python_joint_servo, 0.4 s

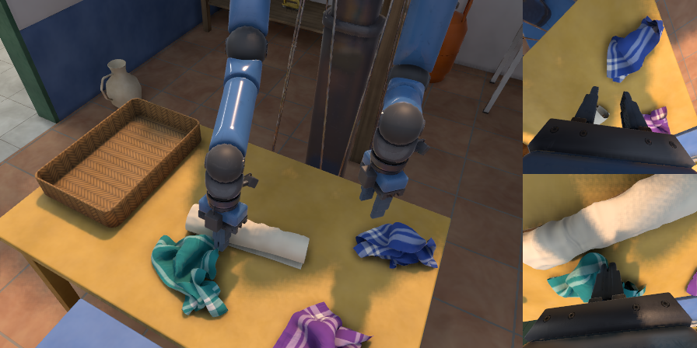R joints -22 29 54 -3 -74 24, 602 -16 56, 18 1 -98, 1 100 2, 2. L joints 7 -2 115 0 -113 -52, 409 254 152, 0 0 -100, 71 71 0, 41. Torso joints 763. Base. Camera 1006 291 810, -61 -32 -72, -48 88 2
right.servo_j([-0.387, 0.514, 0.941, -0.055, -1.286, 0.412])
right.gripper.move(0.002)
left.servo_j([0.120, -0.033, 2.013, 0.004, -1.980, -0.902])
left.gripper.move(0.041)
torso.move(0.763)
base.move(0.000, 0.000, 0.000)

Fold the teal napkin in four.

right.servo_j([-0.303, 0.406, 1.199, -0.001, -1.400, 0.409])
right.gripper.move(0.000)
left.servo_j([0.120, -0.035, 2.015, 0.003, -1.979, -0.902])
